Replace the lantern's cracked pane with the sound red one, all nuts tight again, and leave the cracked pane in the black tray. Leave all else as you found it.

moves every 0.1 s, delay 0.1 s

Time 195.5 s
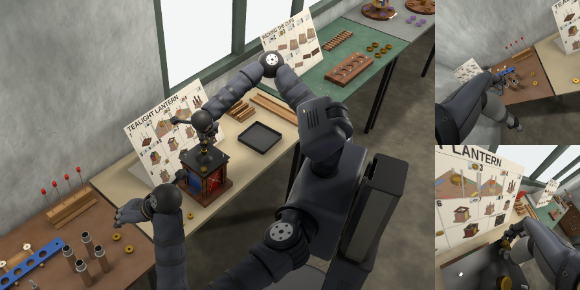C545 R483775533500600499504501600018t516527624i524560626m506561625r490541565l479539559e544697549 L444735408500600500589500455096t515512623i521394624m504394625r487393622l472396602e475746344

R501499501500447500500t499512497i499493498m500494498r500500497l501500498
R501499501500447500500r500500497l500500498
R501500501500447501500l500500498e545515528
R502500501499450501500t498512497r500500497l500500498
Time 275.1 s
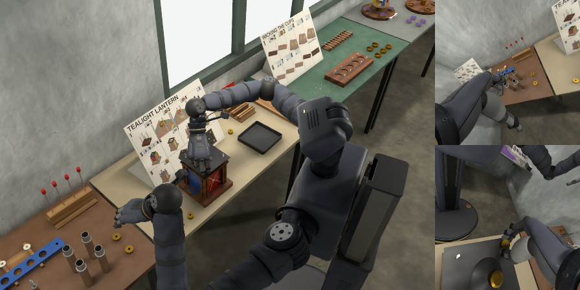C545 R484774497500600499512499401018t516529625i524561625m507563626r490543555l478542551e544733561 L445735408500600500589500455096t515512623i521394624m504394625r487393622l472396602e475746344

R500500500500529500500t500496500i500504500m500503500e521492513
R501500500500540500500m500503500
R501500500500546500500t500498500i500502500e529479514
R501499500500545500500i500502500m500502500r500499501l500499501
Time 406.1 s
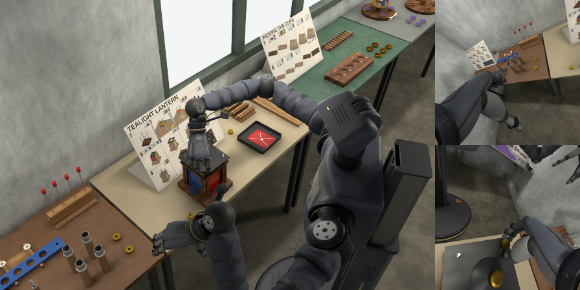C545 R483774498500600500511500401020t515530625i524564626m507565625r490540566l479539559e543732564 L472734390500600500597500474096t515512623i521394624m504394625r487393622l472396602e515745334

R500500501500506500500t501510497i499496499m500495498r500500497l500500498
R500500500500514500500t501509497i499495499l501500497
R501500500500523500500t501508498i499495499r500500497
R501500500501534500500r500500497l501501497
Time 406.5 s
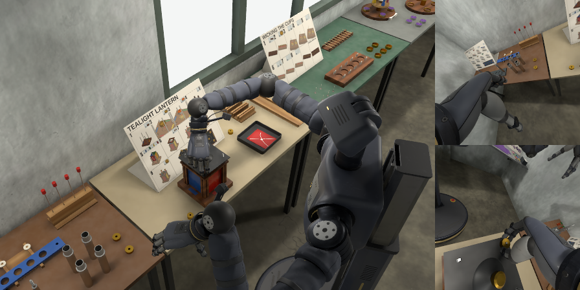C545 R483774498500600500499500400018t515532624i524564625m507564625r490540564l479539558e545732566 L472734391500600500597500474096t515512623i521394624m504394625r487393622l472396602e515745334

R500499500501542500500r500500497e524479516
R500500501500544501500t502509498i499495499l500500498
R500500501499541501500t502510497i499494498m499495498r500500497l500500498e516476507
R500500501499539500500t502511497i499493498m499494498l500500498
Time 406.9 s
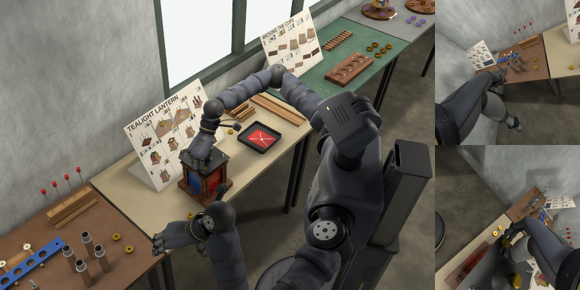C545 R484774498500600501445501416018t515532624i524564625m507564625r490540560l479540555e553725572 L472734390500600500597500474096t515512623i521394624m504394625r487393622l472396602e515745334

R500500500500539500500t501509497i499494498m499495498r500501497l500501498
R500500500500539500500t501507498m500496499l500501498e495494495
R499500501500540500500t501509498
R499500501500545500500t501510497i498493498r499501499
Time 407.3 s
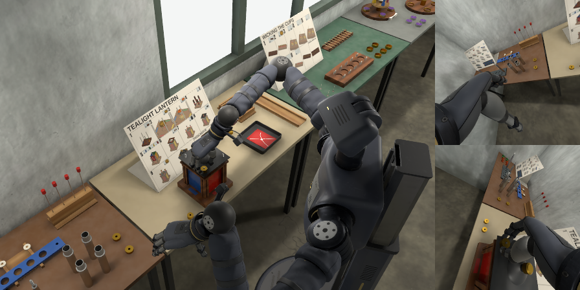C545 R484774498500600500412500453017t515532624i524564625m506563625r490541558l479541553e555718572 L472734390500600500597500474096t515512623i521394624m504394625r487393622l472396602e515745334

R499500501500550500500t501511496m500496498l500501499
R499500501500553500500t500510497m500497499r499501499
R499500501501554500500t500512497r500501499e465488462
R499500500501554500500
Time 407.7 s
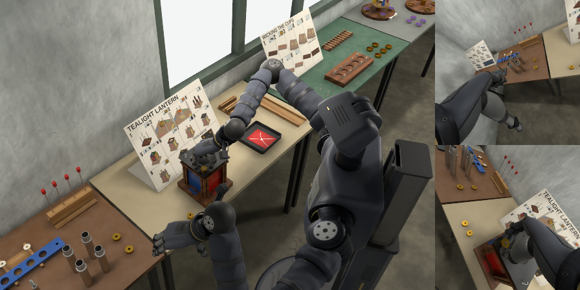C545 R484774498500600499404500529017t515531624i524564625m506562624r490542556l478542551e545715563 L472734390500600500597500474096t515512623i521394624m504394625r487393622l472396602e515745334

R499500500501555500500r500501500e469487455
R500500500500555499500t503514496i499495499e477473452
R500500501500555499500e485465450
R499500502500555500500e486481457
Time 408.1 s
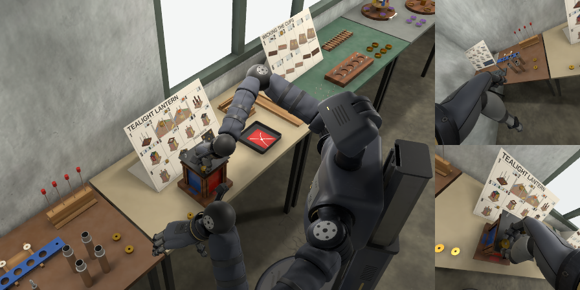C545 R484774497500600500455500589017t513531624i523563625m506562624r490543556l478542551e532708544 L472734390500600500597500474096t515512623i521394624m504394625r487393622l472396602e515745334

R499500502500553500500e487496467
R499500502500544499500e491498475
R500500502500532499500e496496481
R500500502499518500500
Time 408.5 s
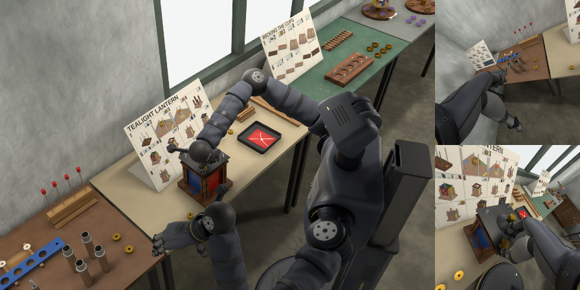C545 R484774497499600501521500598017t513531624i523563625m506562625r490543556l478542551e527703529 L472734390500600500597500474096t515512623i521394624m504394625r487393622l472396602e515745334

Rt505513496
hold
hold
R500500501500500500500t505514496
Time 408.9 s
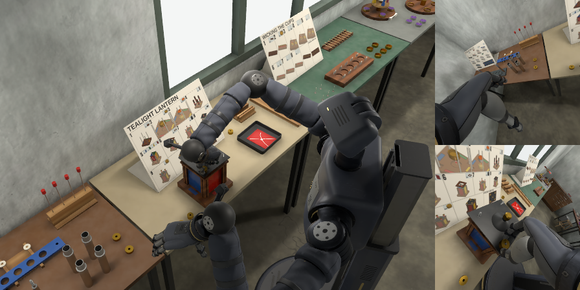C545 R484774497500600501542500591017t513530624i523562625m506562624r490543556l478542551e527702526 L472734390500600500597500474096t515512623i521394624m504394625r487393622l472396602e515745334

hold
Rt506514496
hold
Rt505512497i500496499
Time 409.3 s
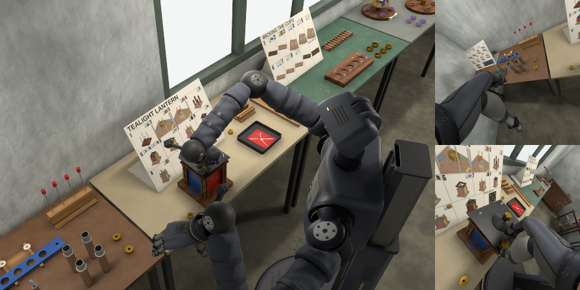C545 R484774497499600502542499591017t513530624i523562625m506562624r490543556l478542551e526702526 L472734390500600500597500474096t515512623i521394624m504394625r487393622l472396602e515745334

R500500502499498500500t501505499i500498500m500499500
R500500503499494499500t499500500i500501500m500501500
R499500503498486499500t499498500i500502500m500502500
R499501502498476499500t500498500i500504500m500504500
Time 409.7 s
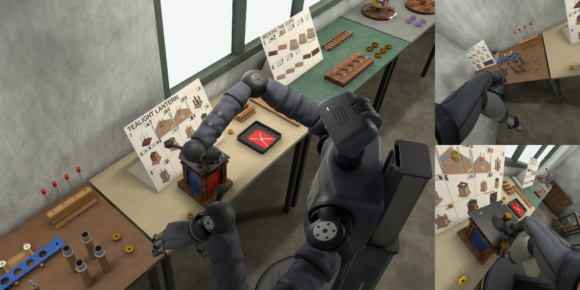C545 R484774498500600502538499592019t513528625i523562625m506561625r490543556l478542551e527702527 L472734390500600500597500474096t515512623i521394624m504394625r487393622l472396602e515745334

R501501500499463499500t500498499i500504500m500504500
R501500500499452500500e515487521
R501499500499447500500t500500499
R501500500500447500500
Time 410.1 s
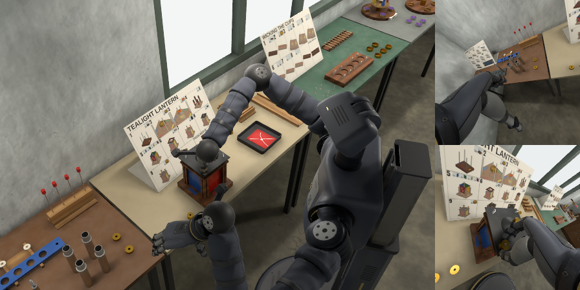C545 R483774498500600500487500599026t513525624i523566625m506566624r490543556l478542551e531698533 L472734391500600500597500474096t515512623i521394624m504394625r487393622l472396602e515745334

R500500500500447500500r500499501l500499501e524497537
R500500500499446500500t501500500m500501500r500498504l500500503
R500500500499446500500t501500501i500501500m500501501l500499504e530507543
R501500500499447500500t502500501m500501501r500499507l501497504
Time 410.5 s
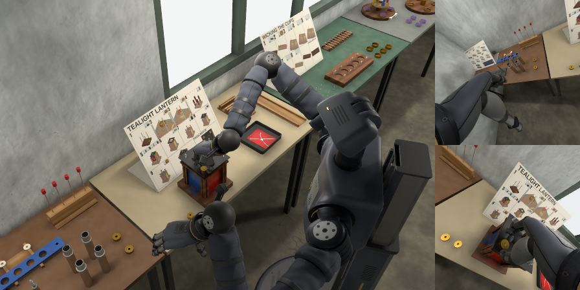C545 R483774498500600501426500567026t513525624i523567625m506566624r490542557l478542551e541697549 L472734391500600500597500474096t515512623i521394624m504394625r487393622l472396602e515745334

R501500500499450500500l501498505
R500500500499453500500m500501500r500500504l500500503e525511527
R499500500499457500500r500500502l500500503
R499499500499462501500r500500502e514508514
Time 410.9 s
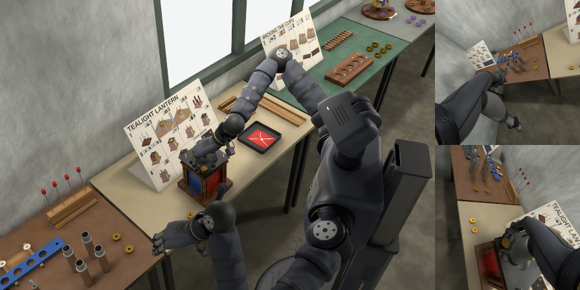C545 R484774498501600501401501488027t515525625i523568625m506567625r490541564l478539558e553702564 L472734391500600500597500474096t515512623i521394624m504394625r487393622l472396602e515745334

R499500501499465500500
R499500501499465500500e501529513
R499500500499464500500e495547514
R499500501499463500500e491550509
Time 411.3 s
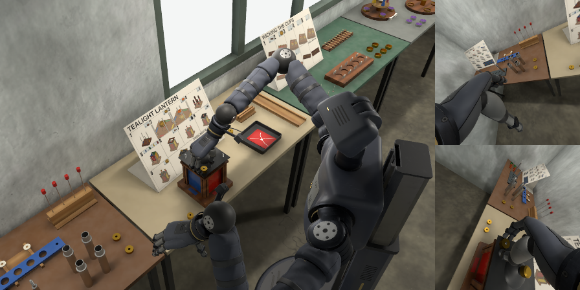C545 R484774497500600501422500438028t515525625i523568625m506568625r490541566l478539559e556709569 L472734390500600500597500474096t515512623i521394624m504394625r487393622l472396602e515745334

R499500501500460500500e483550499
R500501500500453500500
R500501500500453500500
R500499499500461500500
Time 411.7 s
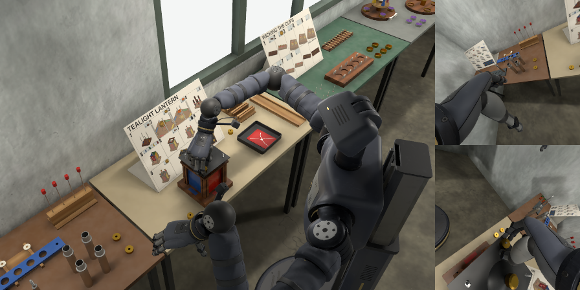C545 R483774498500600500463500407028t515525625i523568625m506568625r490541566l478539559e550729570 L472734391500600500597500474096t515512623i521394624m504394625r487393622l472396602e515745334

R500499499500474500500
R500500500500488500500
hold
hold
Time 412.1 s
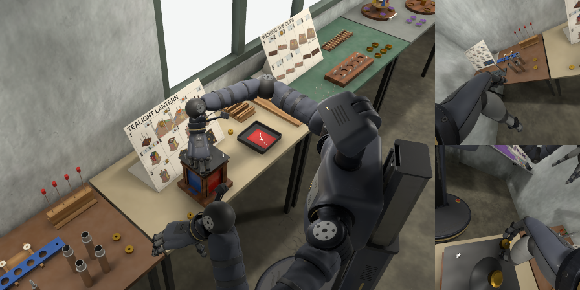C545 R483774498500600500512500401028t515525625i523568625m506568625r490541566l478539559e543733564 L472734390500600500597500474096t515512623i521394624m504394625r487393622l472396602e515745334

R500499500500500500500
hold
hold
R500500500t500506500i500496500m500495500
R500500500501501500500
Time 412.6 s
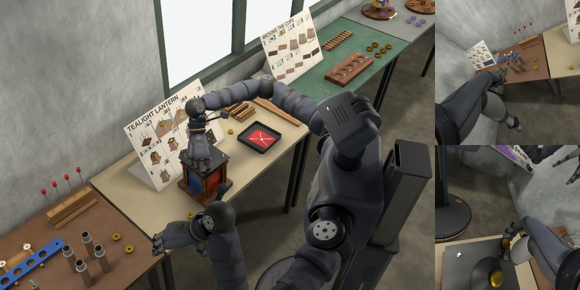C545 R483774498500600500513500401028t515525625i523568625m506568625r490541566l478539559e542733564 L472734390500600500597500474096t515512623i521394624m504394625r487393622l472396602e515745334

R500500500501502500500t500506500i500496500m500495500
R500500500500503500500t500505500i500495500m500499500
R500500500500504500500t500501499
R500501500500506500500t500504499i500499500m500498499
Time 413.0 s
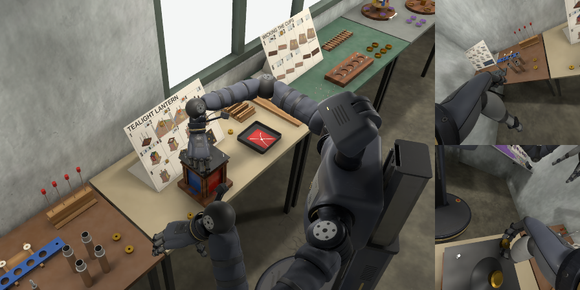C545 R483774498500600500510500400019t515530625i523564625m506565626r490541566l478539559e543732564 L472734390500600500597500474096t515512623i521394624m504394625r487393622l472396602e515745334

R500501500500514500500t501508498i500498499m500495498r500500499l501500499
R500500501500523500500t501512497i499497499m500494498r500500497l501500497
R500500501500534500500t501511497e522490517
R500500500500542501500i499496498m500494498r500500497e524479516
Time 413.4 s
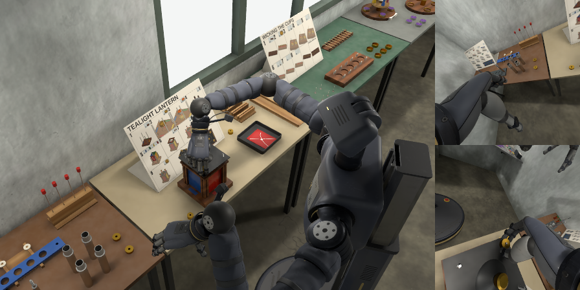C545 R483774498500600501489501401018t515531625i524563626m506564625r490541565l479539558e546732567 L472734391500600500597500474096t515512623i521394624m504394625r487393622l472396602e515745334

R500500500500543501500i499495498r500500497l501501498
R500500500499541500500t501511497i499494498m499493498l501501498
R500500500499540500500t501512496m499492497r500500497l500501498
R500500500500540500500t502513496r500500497l500500498e503476497
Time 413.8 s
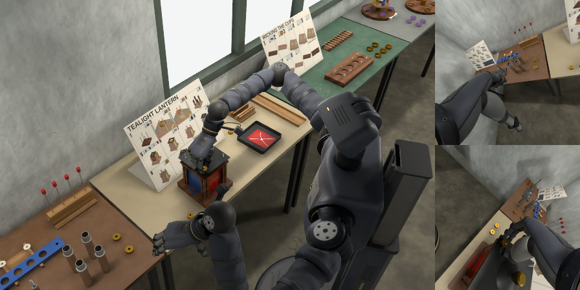C545 R484774498500600500434500425017t515532624i524563625m507564625r490540561l479540555e555723572 L472734390500600500597500474096t515512623i521394624m504394625r487393622l472396602e514746334

R500500501500540500500i499494498l500500498e497475492
R499500501500541500500r500501497l500501498
R499500500500545500500i499493498l500501498
R499500500500549500500e474485475
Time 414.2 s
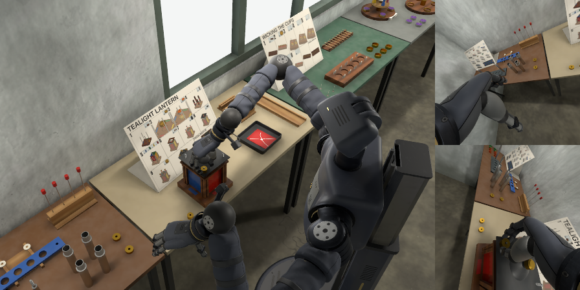C545 R484774498500600500406500467016t516532624i524563625m506564625r490540559l479540553e554715570 L472734390500600500597500474096t515512623i521394624m504394625r487393622l472396602e514745334

R499500501500552500500
R499500501500554500500t500513496m500495498r499501499l500501499e467486462
R499500501501554500500
R499500501501554500500
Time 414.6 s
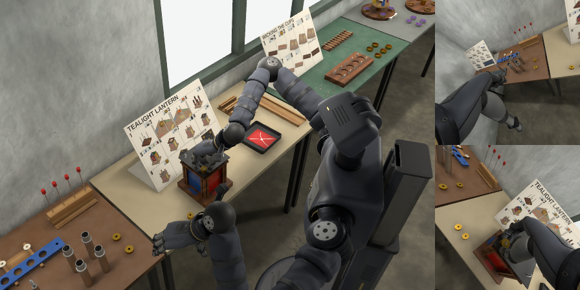C545 R484774497500600499412500548016t516531624i524563625m506562625r490541557l478541551e541709557 L472734390500600500597500474096t515512623i521394624m504394625r487393622l472396602e515745334

R500500501500555499500e474494457
R500500502500555499500e482480454
R500500502500555499500e485485458
R501500502500553499500e488492465
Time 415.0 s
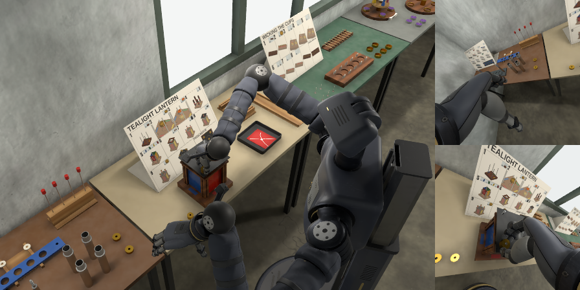C545 R483774497500600500473500596016t514530624i524562625m506562625r490542556l478542551e531705539 L472734390500600500597500474096t515512623i521394624m504394625r487393622l472396602e515745334

R501500502500544499500t503515496i499496499r500501499
R501499502500533500500e495499483
R501500502499518500500
hold
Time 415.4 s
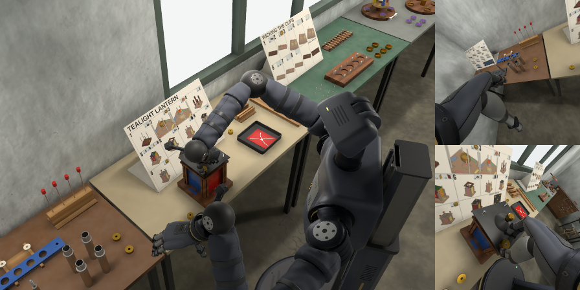C545 R483774497499600501537499593016t514530624i524561625m506562625r490543556l478542551e527703527 L472735390500600500597500474096t515512623i521394624m504394625r487393622l472396602e515745334

R501500502499501499500
hold
R500500501500500500500
hold
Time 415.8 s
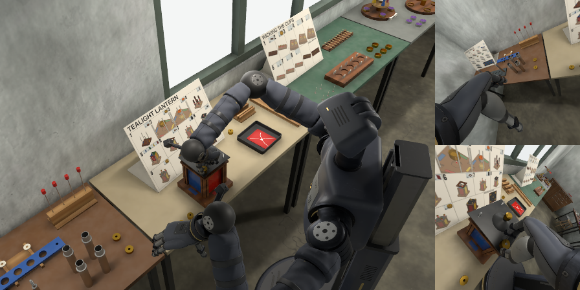C545 R483774497499600501542500591016t514530624i524561625m506562625r490543556l478542551e526703527 L472734390500600500597500474096t515512623i521394624m504394625r487393622l472396602e514746334

Rt505515496i498495498
hold
Rt504513497i499496499m500497499
R501500502499498499500t501505499i500498500m500499500
